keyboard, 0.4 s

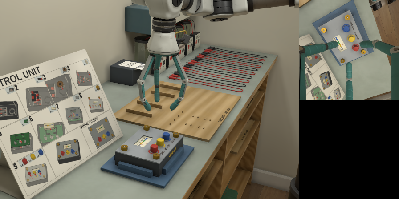R 47 435 1049, 0 100 0, 16 0 -99, 59, tips 0 -36 200, 31 18 200, -31 18 199. Base. Camera 616, 2 37 93, 100 -5 0

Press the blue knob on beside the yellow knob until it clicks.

esc
